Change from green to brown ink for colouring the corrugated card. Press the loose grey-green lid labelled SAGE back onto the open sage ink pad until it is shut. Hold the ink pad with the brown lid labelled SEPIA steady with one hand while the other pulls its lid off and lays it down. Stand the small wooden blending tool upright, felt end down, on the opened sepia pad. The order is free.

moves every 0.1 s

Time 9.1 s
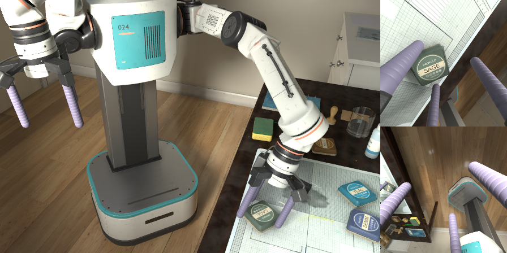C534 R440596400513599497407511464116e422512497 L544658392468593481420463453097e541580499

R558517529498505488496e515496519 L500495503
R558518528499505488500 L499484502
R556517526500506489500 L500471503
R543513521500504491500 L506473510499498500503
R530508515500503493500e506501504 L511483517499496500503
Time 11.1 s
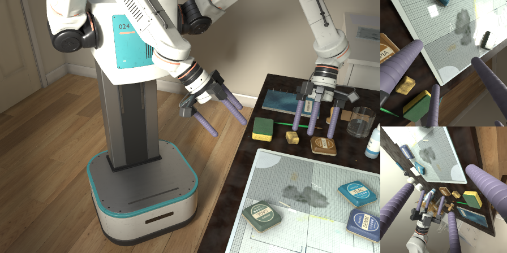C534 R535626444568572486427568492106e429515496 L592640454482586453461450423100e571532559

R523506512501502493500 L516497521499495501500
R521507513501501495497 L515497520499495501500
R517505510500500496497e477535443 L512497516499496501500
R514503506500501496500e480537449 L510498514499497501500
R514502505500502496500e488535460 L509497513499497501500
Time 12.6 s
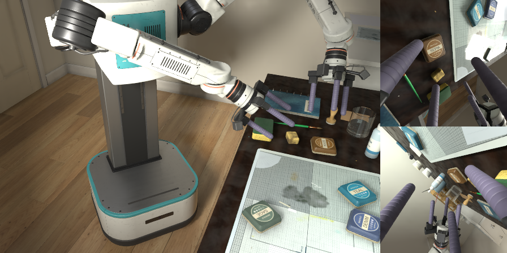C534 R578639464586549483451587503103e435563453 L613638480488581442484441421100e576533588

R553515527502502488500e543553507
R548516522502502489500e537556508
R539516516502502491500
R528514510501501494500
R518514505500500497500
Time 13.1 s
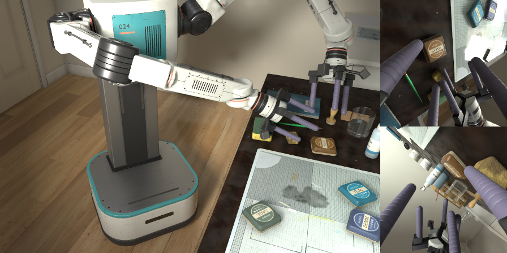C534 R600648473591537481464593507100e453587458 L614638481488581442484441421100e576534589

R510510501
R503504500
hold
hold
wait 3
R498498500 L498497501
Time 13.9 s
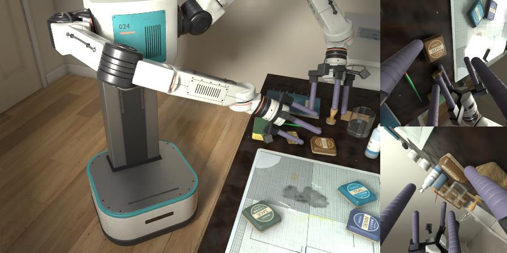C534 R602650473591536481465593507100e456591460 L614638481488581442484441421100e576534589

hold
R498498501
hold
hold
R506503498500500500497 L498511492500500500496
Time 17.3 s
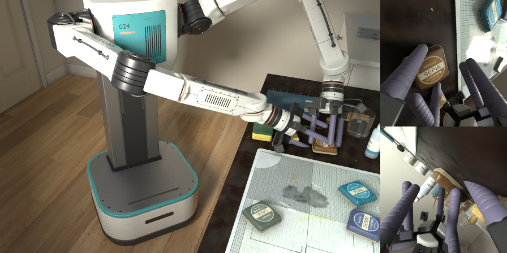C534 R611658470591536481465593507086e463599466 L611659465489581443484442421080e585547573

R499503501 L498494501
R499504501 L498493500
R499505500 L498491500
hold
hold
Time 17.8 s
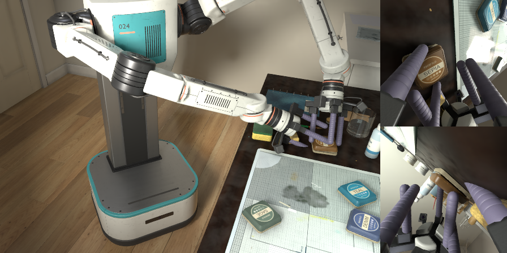C534 R611659470592536481465593507086e463600466 L611658465489581442483442421080e585546573

hold
hold
hold
hold
R499503501500500500508 L498497500
R499502501 L498496500
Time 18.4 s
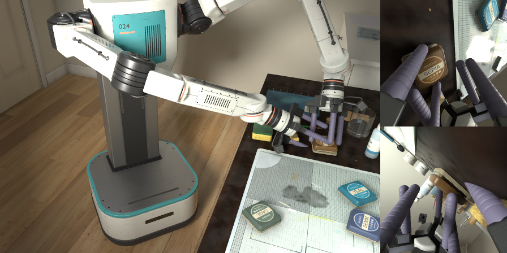C534 R611659470592535481465593507087e463600466 L611657465489581443483442421079e585546573

L499494500
R500500501 L499493501
L499492501
R499498501500500500511 L499490501
L499490501
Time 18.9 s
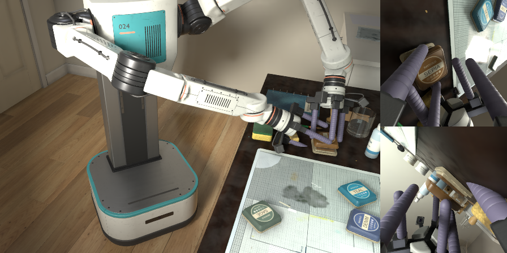C534 R612658471592536481465593507097e463599466 L611653465489581442484441421079e583544574

R497499501 L499492501
R495497501 L499496501
R492495502
R483487503
R473479505 L498498500
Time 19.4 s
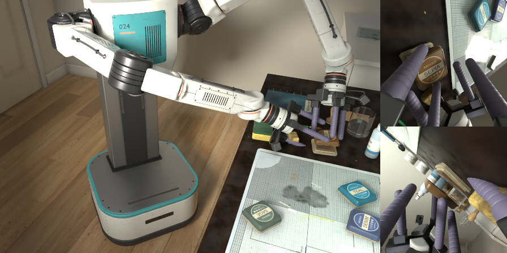C534 R609657471591536481465593507098e460596463 L611652465489581443484441421079e583543574

R463471504 L496496498
R456466503 L495495494
R451462500 L490496479
R448460497 L485500461
R447458495e452464483 L482503451
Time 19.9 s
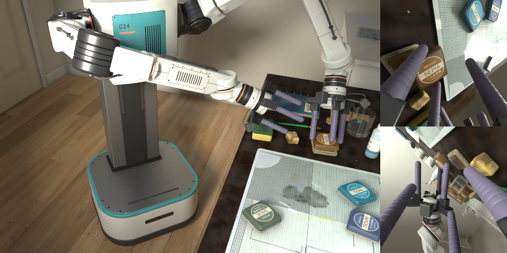C534 R584637472592535481465594507098e440578451 L607651455488581443484442420079e581543566

R447458495 L481504449499500500500
R453463497 L483506457
R462469498 L487510468
R472477498 L493513482
R480484498 L498514494e501512487
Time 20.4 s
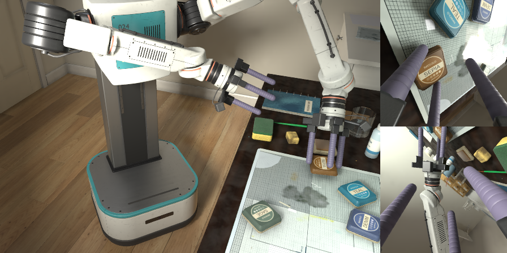C534 R561620470592535481465594507098e418562447 L600657435488581443484442420079e579549548

R488490499 L500511500
L499507501500500500518
hold
hold
L499499500
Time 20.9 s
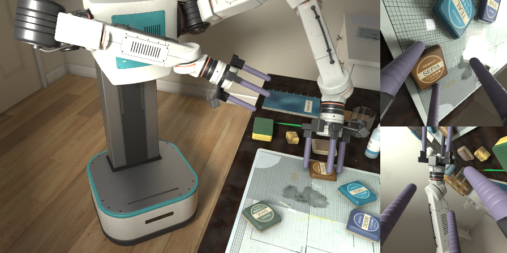C534 R558617469591536481465593507098e415560447 L600660434488581442484441421093e579551546

hold
R499499501
hold
hold
hold
L499484501
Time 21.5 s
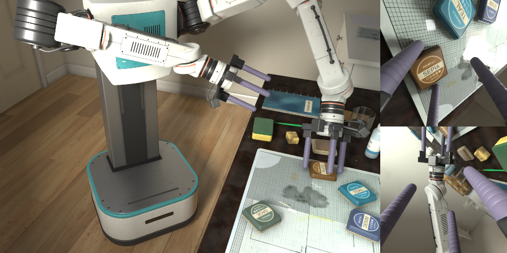C534 R558617469592536481465593507098e414560447 L600660435488581443484442420097e579551546

L500468504500500500475
L505456517504501498500
L512455534508502497460
L518462547511502496460
L523474557513503496477e485475516
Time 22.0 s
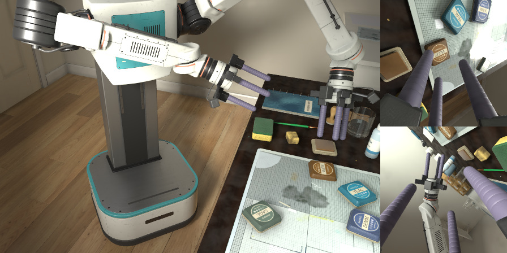C534 R558617469592536481465593507098e414560447 L606639451491588453479452415051e573536556

L526484561515504495500e487481513
L526490563516504495500e491486512
R499499500 L526494564516504496500e493489510
L526496565516504496500
L526501565516504496500
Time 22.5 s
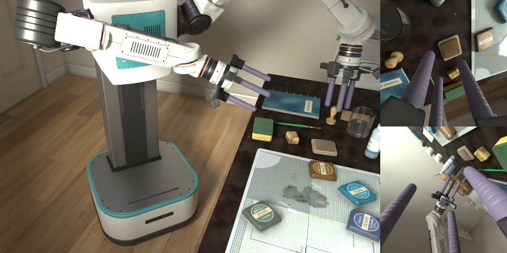C534 R558617469592536481465593507098e414560447 L621635485496598479470479407050e567527565

L525507562516503496500
L521512552513503496500
L515514540510503497500
L510513530508502498500
L507509520506501499500
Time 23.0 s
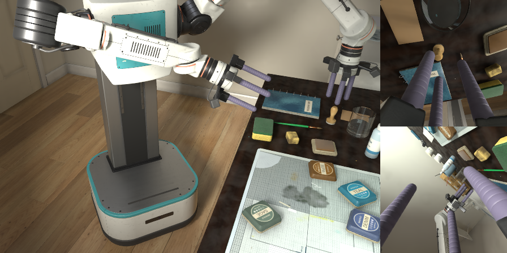C534 R558617469592536481465593507098e414560447 L630642508500600498465498406050e568527567

L503504510
L500500504
hold
hold
L500507500500500500495
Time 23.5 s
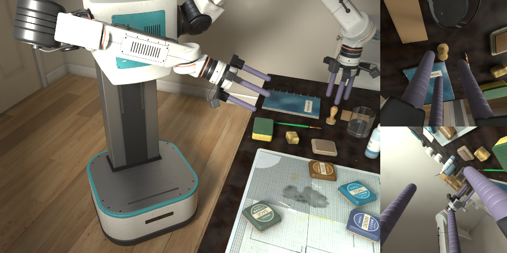C534 R558617469592536481465593507098e414560447 L631643510500600500465500406050e568527567

L500515500500500500488
L500520501
L500521501e506510488
L499518500e505509489
L499514500500500499500e505508493
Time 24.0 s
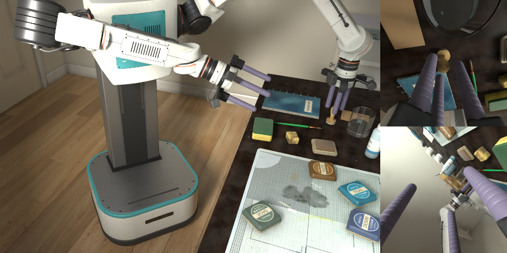C534 R558617469591536481465593507098e414560447 L631654510500600500465500406038e571532563

L499509501
L499505501500500500476
L499502500
hold
L499499500
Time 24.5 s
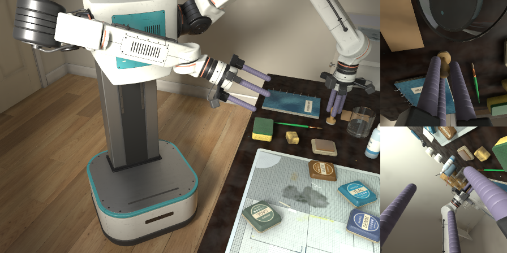C534 R558617469592536481465593507098e414560447 L632657510500600500465500406022e573533562

hold
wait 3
L499490500
L497480498
L491473486
L483473471
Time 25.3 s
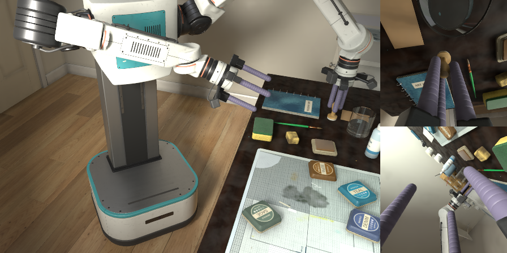C534 R558617469591536481465593507098e414560447 L630650507500600500465500406022e570530562

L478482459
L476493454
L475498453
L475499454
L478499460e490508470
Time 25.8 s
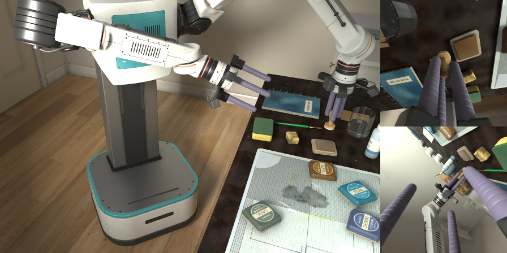C534 R558618469591536481465593507098e415560447 L618646482500600501465501406022e564531547

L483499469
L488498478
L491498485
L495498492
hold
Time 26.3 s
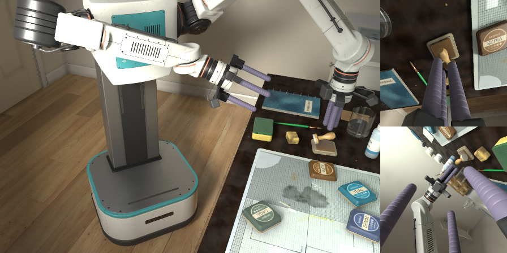C534 R558617469591536481465593507098e415560447 L612646471500600500465500406014e560533540

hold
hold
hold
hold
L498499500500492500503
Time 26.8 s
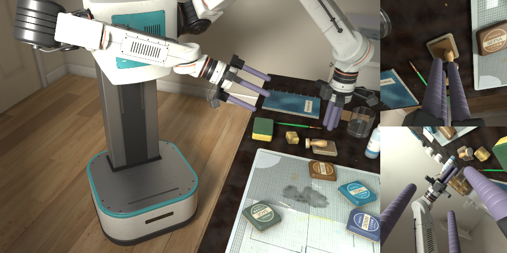C534 R558617469592536481465593507098e414560447 L612646471500600500465500406014e561533540

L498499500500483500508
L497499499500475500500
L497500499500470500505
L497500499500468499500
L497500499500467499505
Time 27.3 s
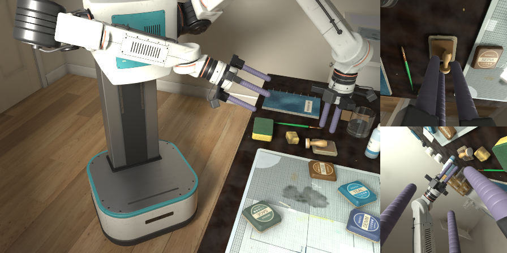C534 R558617469591536481465593507098e415560447 L611647470500600500512500401027e555533535

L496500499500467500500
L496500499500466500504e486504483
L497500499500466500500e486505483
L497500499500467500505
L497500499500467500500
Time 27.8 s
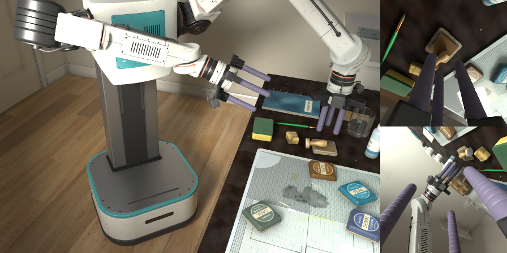C534 R558617469592536481465593507098e415560447 L610647469500600500570500428041e548533528

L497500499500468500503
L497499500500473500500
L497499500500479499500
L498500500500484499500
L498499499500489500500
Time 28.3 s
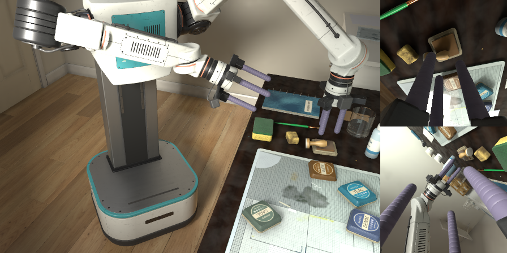C534 R558617469592536481465593507098e415560447 L609648468501600500595500468044e543534523

L499499500500494500500
hold
hold
hold
L499505501500501500497e501506495
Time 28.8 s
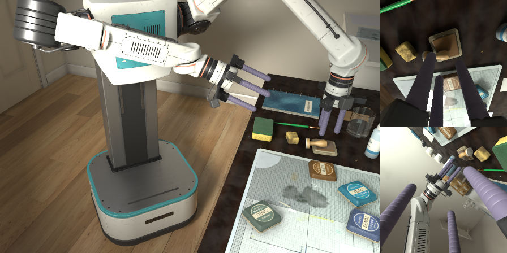C534 R558617469592536481465593507098e415560447 L609648468500600500596500473044e543534523

L499512501500500500493e502510492
L499517500
L499519500
L499516501
L499512501
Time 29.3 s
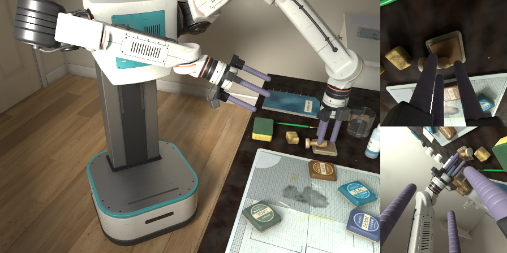C534 R558617469591536481465593507098e415560447 L609658468500600500596500473037e544539520

L499507501
L498504501499500500480
L498502500
L499500500
hold
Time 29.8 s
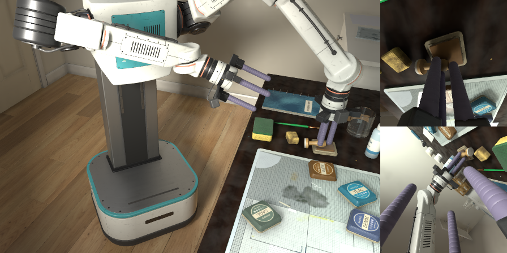C534 R558617469592536481465593507098e415560447 L609659468500600499596500473019e545540520

L499502501
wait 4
L499502501501500500515
L498502501
L498504501
L499503501
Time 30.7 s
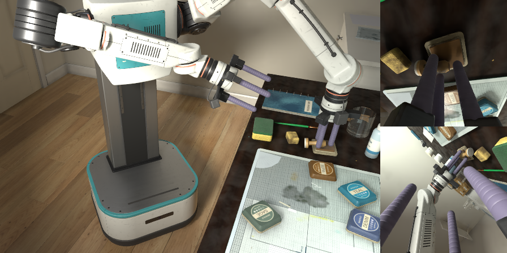C534 R558618469591536481465593507098e415560447 L609661468500600500596500473034e545540519

hold
L499500501500500500482
hold
L497499501
hold
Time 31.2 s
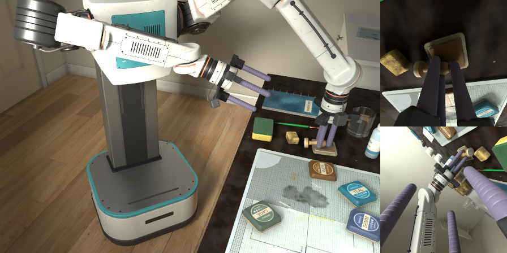C534 R558617469592536481465593507098e415560447 L609662469500600500596500473023e546541519

hold
hold
hold
L499499500499500500490
hold
hold
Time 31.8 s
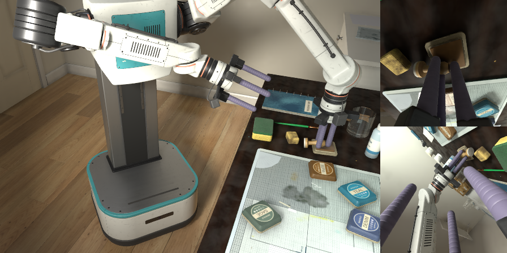C534 R558617469592536481465593507098e415560447 L609662469500600500596500473023e546540519

L499487501
L499474501499501498500
L501461500495503491500e478476509
L502457500490505484500e466468513
L503467500488505482500e465472512
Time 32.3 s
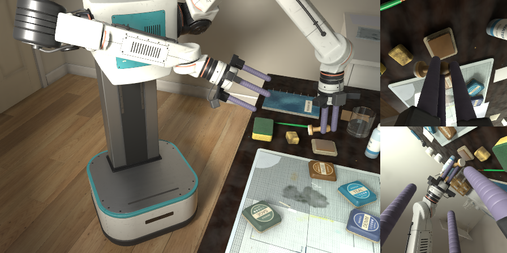C534 R558617469592536481465593507098e415560447 L610645468516598488593481469023e536529525

L504482500488505482500e473481509
L504490499489505482500
L503492500490505483500
L503492501491504483500
L503493501491504483500
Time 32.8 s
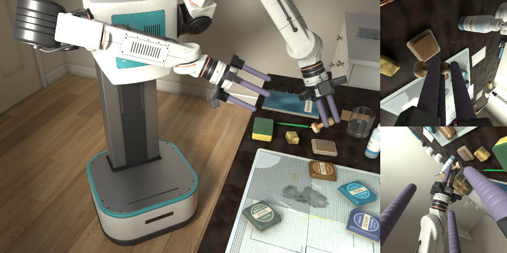C534 R558617469592536481465593507098e415560447 L612641468544584468578447468023e526520531

L503495500491504483500
L502497500491503484500
L503497500491503484500e515501506
L502498501492503484500
L502500501492503484500
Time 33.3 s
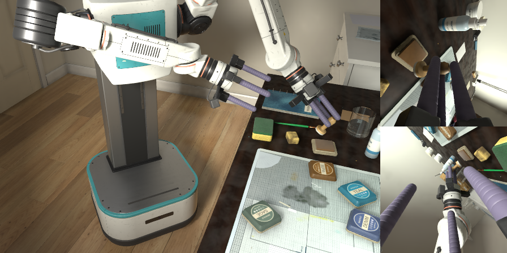C534 R558617469592536481465593507098e415560447 L613640468564561454556422474023e531519536

L502500501492502483500
L501501500492502483500
L500501500492502482500e499524469
L501501502491502482500
L501501502492502484500
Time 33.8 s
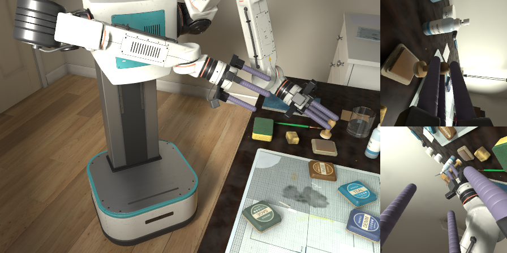C534 R558617469591536481465593507098e415560447 L614642469576531444527405484023e532529523

L500500501494501487500
L499499501496500491500
hold
hold
L500498501
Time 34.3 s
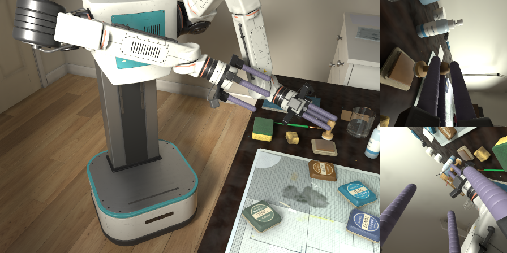C534 R558617469592536481465593507098e415560447 L614642469579520442517402489023e528537514

hold
hold
L499506501
L499513501
L500514500
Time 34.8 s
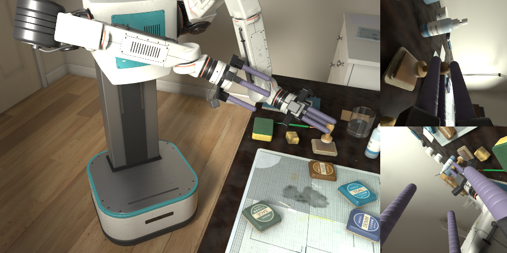C534 R558617469592536481465593507098e415560447 L614646469579521442517402489023e529540512

L500511500
L499507501
L499503501
L499501501
L499500501500500500527
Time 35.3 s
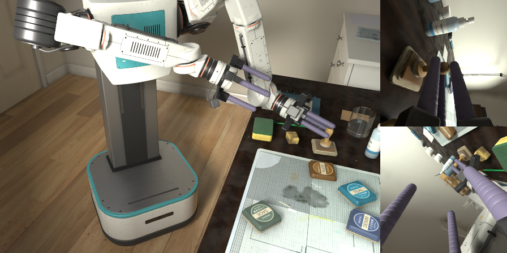C534 R558617469592536481465593507098e415560447 L615649469579521442517402489023e530543510

hold
L499498501
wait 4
L499498500
hold
hold
hold
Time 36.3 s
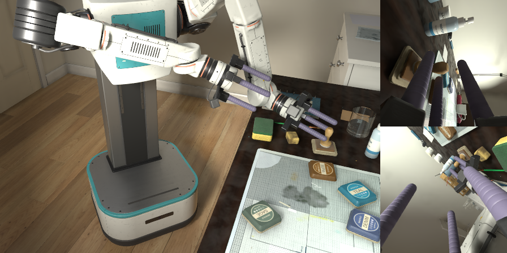C534 R558617469592536481465593507098e415560447 L615649469579521442517402489050e530543510

L492497506500500500503
L484493512500500500510
L476482518
L472470521500500500517e485471520
L481464514e491465528
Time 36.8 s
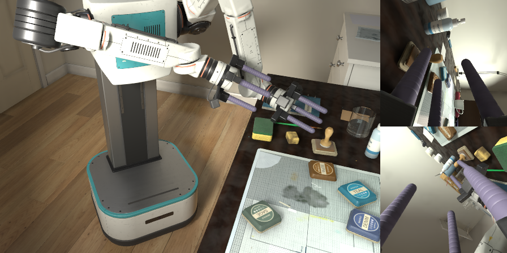C534 R558617469592536481465593507098e415560447 L605642476579521442517402488067e523535514

L494464505500500500503e493470527
L500471501e494478522
L500479500e496486516
L499488500
hold
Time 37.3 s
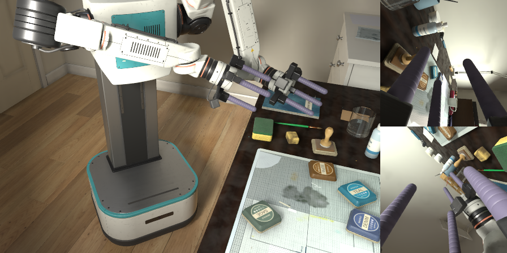C534 R558617469592536481465593507098e415560447 L604628477579521442518402488070e519523525

hold
hold
hold
hold
hold
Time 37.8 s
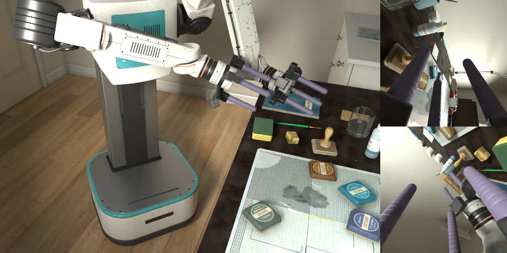C534 R558617469592536481465593507098e415560447 L604628477579521442518402488070e519523525

hold
hold
hold
hold
hold
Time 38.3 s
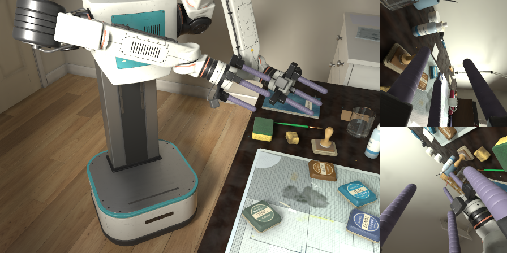C534 R558617469592536481465593507098e415560447 L604628477579521442518402488070e519523525

done
